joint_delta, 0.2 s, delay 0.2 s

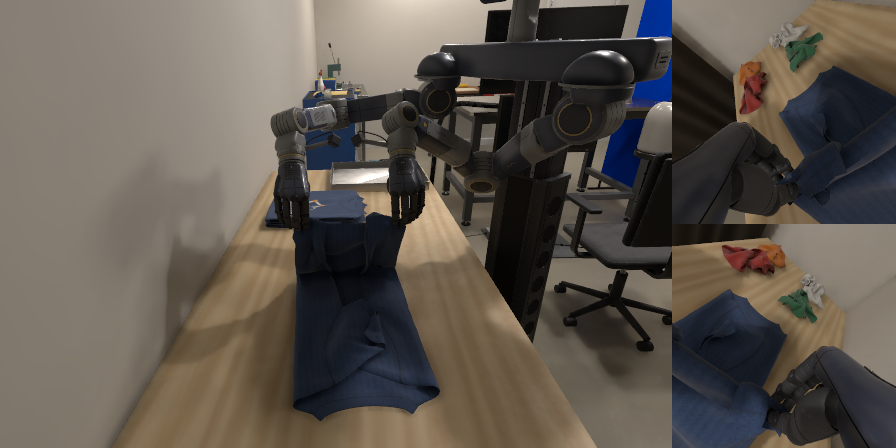R joints 37 83 -83 72 99 -62 -32, 584 -112 201, 0 0 -100, 46 89 0, 3, tips 15 33 125, 21 51 126, 4 50 126, -13 47 122, -27 49 109. L joints -88 56 55 94 -88 -105 59, 394 -4 199, 0 0 -100, -55 -84 0, 1, tips 15 -36 125, 20 -53 126, 3 -51 126, -12 -47 122, -27 -49 109. Torso joints 623. Base. Camera 940 619 570, -47 -78 -42, -84 53 -3

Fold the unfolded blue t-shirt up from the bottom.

R507499501505501499498497t501513496i499493498m500495498r500500500l500501500 L497502498496497497505499t501485495i500507497m501505498r500499500l500500500 B549589500
